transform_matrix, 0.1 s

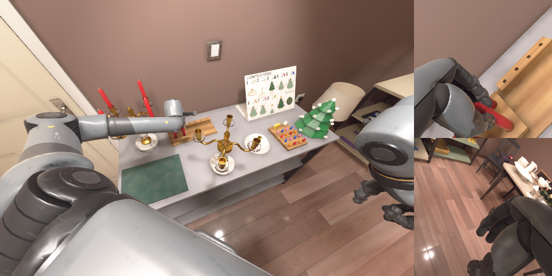R 358 -287 340, 0 -5 -100, -13 -99 5, 37, tips 16 20 123, 26 73 124, 6 74 125, -13 41 66. L 586 397 125, 2 0 -100, -83 -56 -1, 9, tips 17 -32 123, 24 -57 124, 6 -58 125, -13 -42 57. Base. Head 24 50. Camera 120 32 684, 59 26 -77, 41 -91 0
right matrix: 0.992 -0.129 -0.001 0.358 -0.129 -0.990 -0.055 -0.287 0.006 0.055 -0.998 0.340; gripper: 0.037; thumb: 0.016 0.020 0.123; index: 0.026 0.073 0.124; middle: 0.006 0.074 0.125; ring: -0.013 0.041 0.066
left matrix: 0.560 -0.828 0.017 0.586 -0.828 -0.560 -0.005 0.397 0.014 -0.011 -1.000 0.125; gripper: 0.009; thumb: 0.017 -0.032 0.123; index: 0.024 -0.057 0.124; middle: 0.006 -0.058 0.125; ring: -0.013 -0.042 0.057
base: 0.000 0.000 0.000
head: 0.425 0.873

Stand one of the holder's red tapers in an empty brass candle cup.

right matrix: 0.992 -0.129 -0.001 0.358 -0.129 -0.990 -0.055 -0.287 0.006 0.054 -0.998 0.340; thumb: 0.017 0.019 0.123; ring: -0.013 0.040 0.066
left matrix: 0.523 -0.852 0.016 0.585 -0.852 -0.523 -0.006 0.395 0.014 -0.011 -1.000 0.150; gripper: 0.000; thumb: 0.018 -0.046 0.119; index: 0.023 -0.049 0.121; middle: 0.006 -0.051 0.121; ring: -0.013 -0.041 0.057
head: 0.423 0.873
